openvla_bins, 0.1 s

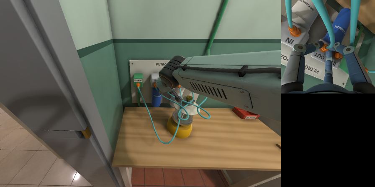R 131 -39 537, 10 11 99, -99 4 10, 10, tips 0 -21 145, 6 4 144, -8 8 146. Base. Camera 523, 0 -82 -57

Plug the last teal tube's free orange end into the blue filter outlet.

128 128 128 128 128 128 0 128 121 130 131 131 130 129 129 128 128 128 128
